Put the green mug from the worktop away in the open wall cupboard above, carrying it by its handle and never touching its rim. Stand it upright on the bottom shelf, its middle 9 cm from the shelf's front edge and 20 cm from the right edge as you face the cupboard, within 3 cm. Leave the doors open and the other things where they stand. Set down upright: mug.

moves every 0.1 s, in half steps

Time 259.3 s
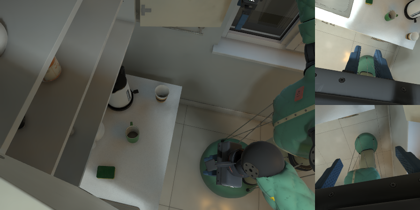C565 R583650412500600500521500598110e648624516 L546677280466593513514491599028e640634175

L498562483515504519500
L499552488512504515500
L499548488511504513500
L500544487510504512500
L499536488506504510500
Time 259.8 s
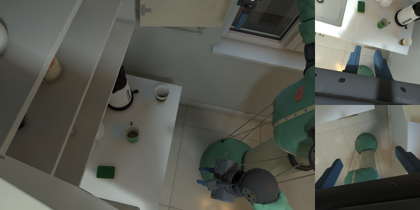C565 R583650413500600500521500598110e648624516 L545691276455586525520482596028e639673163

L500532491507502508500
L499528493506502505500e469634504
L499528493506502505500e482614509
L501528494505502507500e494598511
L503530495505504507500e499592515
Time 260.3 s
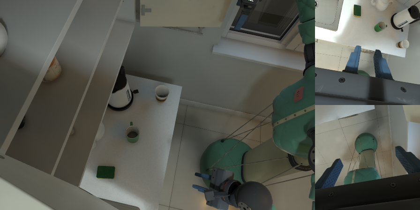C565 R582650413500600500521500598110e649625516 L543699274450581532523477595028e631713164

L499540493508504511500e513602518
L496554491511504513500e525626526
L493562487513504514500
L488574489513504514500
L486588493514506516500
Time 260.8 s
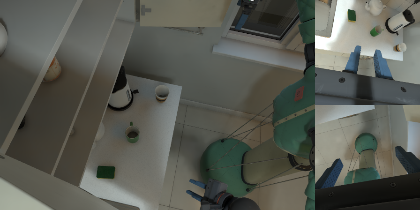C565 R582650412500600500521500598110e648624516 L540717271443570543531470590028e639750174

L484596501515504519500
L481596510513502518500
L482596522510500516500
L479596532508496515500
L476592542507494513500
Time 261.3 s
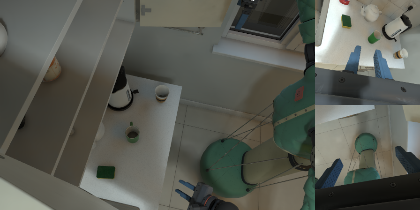C565 R583650413500600500521500598110e648624516 L534744276433555550536466587028e658782190

L473590551505492512500
L474580559503490508500e502566566
L474574568499490506500e487564572
L474570577497488505500
L473564583496488503500
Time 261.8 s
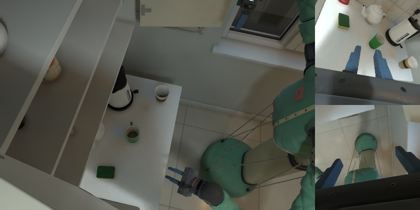C565 R582650413500600500521500598110e648624516 L526766293425550543530467590028e660800209

L474554585496488500500
L475552588496486500500
L474546590494486499500
L474542590492488498500
L474542594491488495500
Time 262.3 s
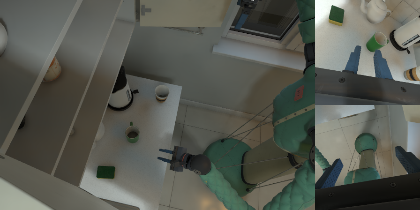C565 R582650413500600500521500598110e648624516 L518781318421554531519473594028e650814235

L474540594491486495500
L474536593491486495500
L475536595489486494500
L474534593488486494500
L475534591486486493500
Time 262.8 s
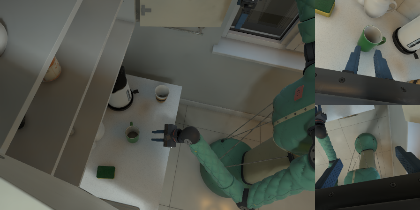C565 R583650413500600500521500598110e648624516 L510791344421560515505482598028e639822265

L476532594485484494500
L475530591485484494500
L478530586485484494500
L481528576487486495500e457490588
L485522564489488494500e460488572
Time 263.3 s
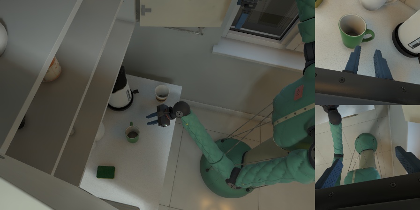C565 R583650414500600500521500598110e648624516 L503800368424565494490496599028e629822293

L487514547491492495500
L493508526495494497500
hold
L501498498500500500500
hold
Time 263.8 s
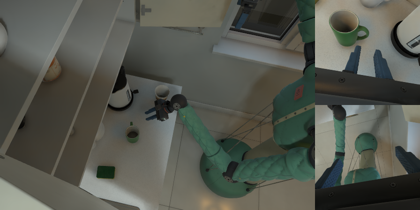C565 R583650414500600500521500598110e648624516 L502802373425566489486500599028e625821300

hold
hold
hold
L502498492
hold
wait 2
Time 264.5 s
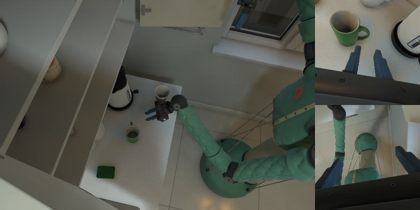C565 R583650413500600500521500598110e648624515 L502802373425566489486500599028e625821300

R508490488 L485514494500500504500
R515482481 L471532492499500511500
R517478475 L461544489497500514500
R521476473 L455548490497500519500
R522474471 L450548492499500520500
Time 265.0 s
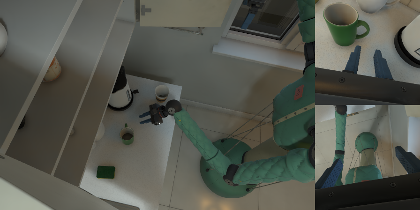C565 R587645409500600500521500598110e647621513 L492813371418556488486500599028e625821296

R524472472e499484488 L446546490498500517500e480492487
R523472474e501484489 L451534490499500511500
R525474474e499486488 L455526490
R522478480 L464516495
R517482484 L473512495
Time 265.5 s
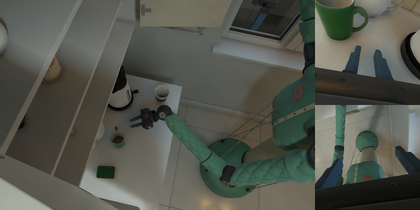C565 R591639403500600500521500598110e649615510 L479821369415550487486500599028e620819294

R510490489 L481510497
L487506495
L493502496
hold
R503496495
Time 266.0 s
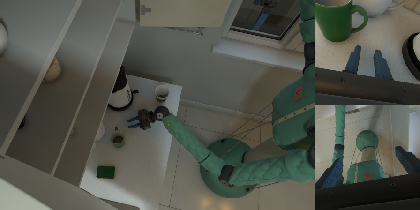C565 R592639402500600500521500598110e648615509 L477823369415551488486500599028e618818295

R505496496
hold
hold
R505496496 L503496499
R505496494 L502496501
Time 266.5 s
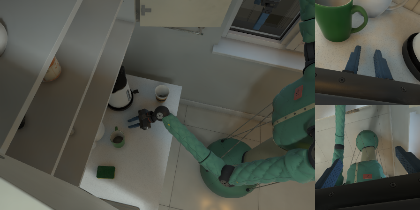C565 R592639402500600500521500598110e649615509 L477823369415551488486500599028e619818295

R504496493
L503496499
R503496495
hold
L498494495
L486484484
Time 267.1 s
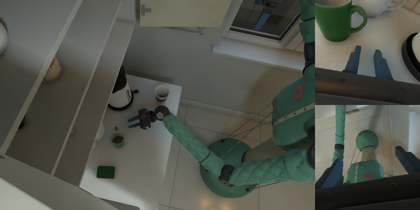C565 R592638402500600500521500598110e649614509 L477823369415551488486500599028e618818295

L469474473499496502500
L453468469501494503500
L445472471502494501500
L444490478500496500500e449474512
L449514485e455476508
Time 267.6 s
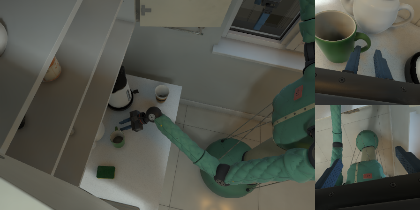C565 R592638402500600500521500598110e649614509 L464818363415550484482500598028e610814296

L461520489500498500500e466482509
L472516490
L479508493
L487506495
hold
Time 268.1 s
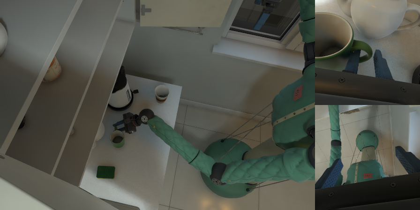C565 R592638402500600500521500598110e649614509 L456822361415550483481500598028e605812297

L499498497
hold
hold
L502498496500500500472
hold
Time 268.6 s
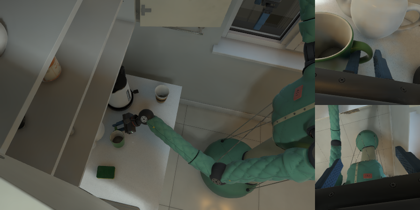C565 R592638402500600500521500598110e649614509 L455823361415550483481500598017e604811297

hold
hold
L503496499
L502484501
L504466502502502501500
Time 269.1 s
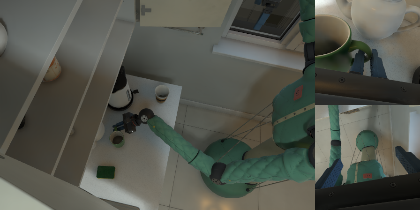C565 R592638402500600500521500598110e649614509 L455820361415550482481502598012e604811297

L506442505499502502500
L512422508495502502500
L520404517489504503500e476484508
L528396524487506502500e473482504
L534396526489508503500e474484507
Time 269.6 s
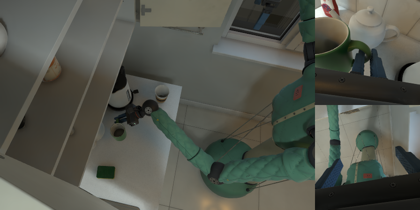C565 R592638402500600500521500598110e649614509 L460798366413547483485508599012e601809297

L537398533489512503500e478486509
L538404535495512502500e477484513
L538404535497512501500
L539406538497512501500
L541404542498512499500
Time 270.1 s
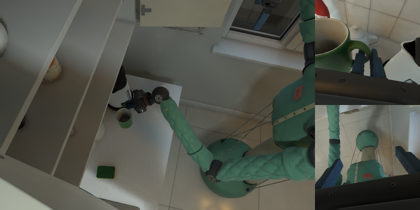C565 R592638402500600500521500598110e649614509 L471773377411545491496511599012e597807300

L540404541500512500500
L540402541499514502500e468474526
L539404538499512502500e465472525
L539400538500512500500
L536402539500512500500
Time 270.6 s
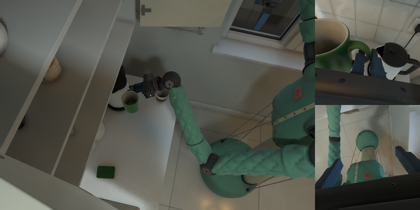C565 R592638402500600500521500598110e649614509 L481747388411545502508511599012e590801307

L534400538497512501500
L533400537497514501500e457458539
L531398536500514500500e457454539
L527400534500512500500e458452541
L527400534500512500500e458448546
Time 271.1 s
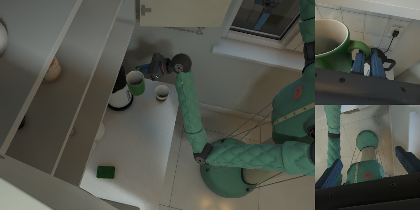C565 R592638402500600500521500598110e649614509 L489721399412546512519511597012e580790318

L525396535499512502500
L521398533499510502500
L516404531497508501500
L511416526497506501500
L507436517
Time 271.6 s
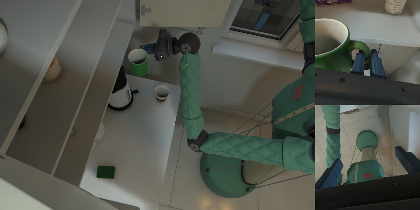C565 R592638402500600500521500598110e649614509 L492697408413545519527512596012e571775331

L504452509
L503472504
hold
hold
hold
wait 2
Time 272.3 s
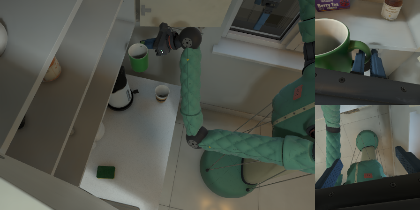C565 R592638402500600500521500598110e649614509 L492693410413545519527512596012e568771334

L485488503499500502500
L464482513500500504500
L443482522501502507500e483474502
L429488528502500510500e482472500
L422492529502500510500e482470504
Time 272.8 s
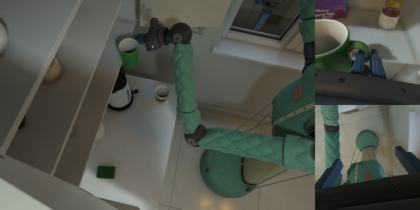C565 R592638402500600500521500598110e649614509 L480690415411541519527512596012e565766335

L421496531e483466511
L422500529e483464516
L426500529e483460516
L437504526e485464515
L446502522e487466516
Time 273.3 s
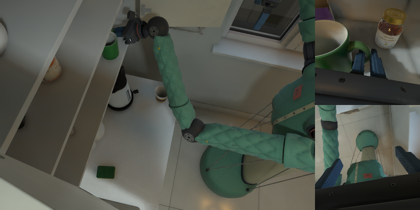C565 R592638402500600500521500598110e649614509 L459692424410539520526512596012e561757338

L461504514e491474513
L475500509
L489498503
L499496497499500502500
hold
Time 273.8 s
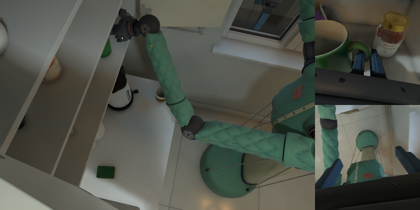C565 R592638402500600500521500598110e649614509 L452693427410539520526512596012e560754340

hold
L502496496
L501502498
L504506497
L504506497
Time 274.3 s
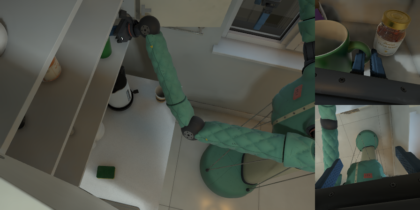C565 R592638402500600500521500598110e649614509 L452695427410539520526512596012e560754340

L503506495
L503508495
L503494495500500500500
hold
R500498496 L501494498
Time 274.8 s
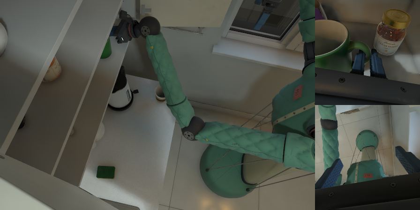C565 R592638402500600500521500598110e649614509 L452695427410539520527512596012e560755339

hold
hold
L505494496
L505496496501500498516
hold
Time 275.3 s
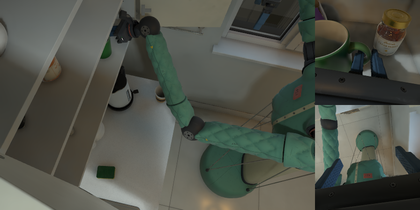C565 R592638402500600500521500598110e649614509 L452695427410539520527512596025e560755340

hold
L500496496
L502496496
L510494494
L523490490
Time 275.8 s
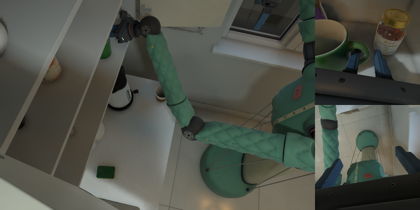C565 R592639402500600500521500598110e649614509 L453695427410539520526512596028e561755340

L540484487
L555480486
L575480482
L592482478
L602484476
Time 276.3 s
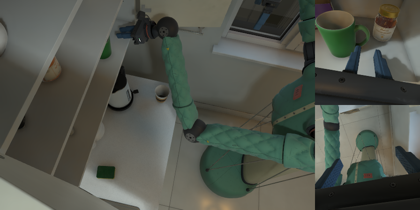C565 R592638402500600500521500598110e649614509 L472690422410539520527512596028e564761339

L601490476e518530496
L584494478e514524494
L561496482e510516498
L534496491
hold
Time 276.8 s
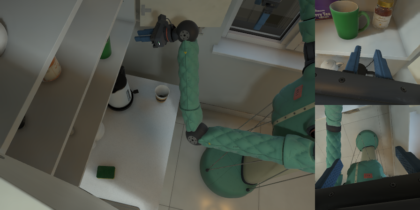C565 R592638402500600500521500598110e648614509 L489690419410539520527512596028e568768338

hold
hold
L505496496
hold
hold
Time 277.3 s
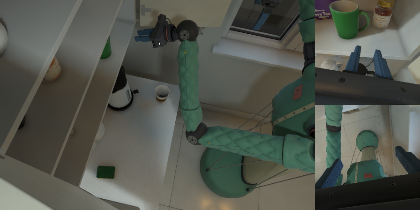C565 R592638402500600500521500598110e649614509 L489690419410539520526512596028e568768338

hold
hold
hold
hold
hold
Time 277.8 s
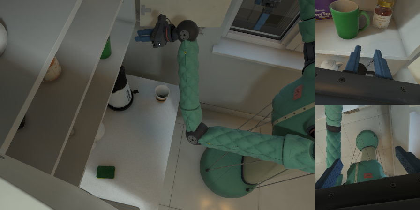C565 R592639402500600500521500598110e648614509 L489690419410539520526512596028e568768338

hold
hold
